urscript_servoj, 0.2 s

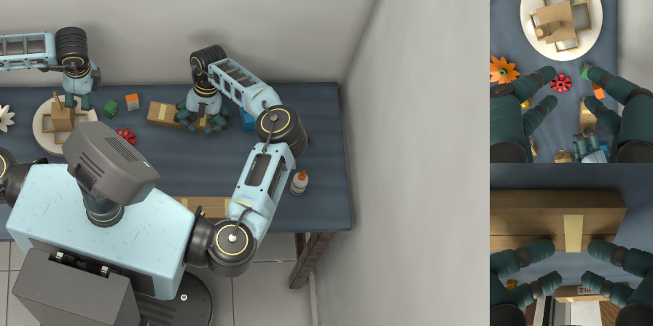R joints 87 11 -117 68 -66 79 -48, 440 -65 808, -38 -5 -93, 14 -99 0, 27, tips 19 -21 107, 19 22 107, -19 17 107, -19 -17 107. L joints 93 62 -93 127 -89 89 73, 380 201 951, 0 0 -100, 99 13 0, 31, tips 19 24 131, 19 -23 131, -19 -24 131, -19 23 131. Torso joints 684. Base. Camera -336 -277 2667, 36 4 -93, 29 -96 7
servoj([1.5153, 0.1958, -2.0354, 1.1839, -1.1458, 1.3855, -0.8368]) # right
rq_move(194) # right
set_thumb([0.019, -0.021, 0.107]) # right
set_index([0.019, 0.022, 0.107]) # right
set_middle([-0.019, 0.017, 0.107]) # right
set_ring([-0.019, -0.017, 0.107]) # right
servoj([1.6160, 1.0800, -1.6181, 2.2196, -1.5607, 1.5501, 1.2711]) # left
rq_move(184) # left
set_thumb([0.019, 0.024, 0.131]) # left
set_index([0.019, -0.023, 0.131]) # left
set_middle([-0.019, -0.024, 0.131]) # left
set_ring([-0.019, 0.023, 0.131]) # left
set_torso([0.684])
set_base([0.000, 0.000, 0.0000])

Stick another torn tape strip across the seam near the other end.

servoj([1.5266, 0.2018, -2.0311, 1.1959, -1.1398, 1.3995, -0.8305]) # right
rq_move(198) # right
set_thumb([0.019, -0.021, 0.108]) # right
set_index([0.019, 0.021, 0.108]) # right
servoj([1.6170, 1.0805, -1.6174, 2.2211, -1.5599, 1.5509, 1.2720]) # left
set_index([0.019, -0.024, 0.131]) # left
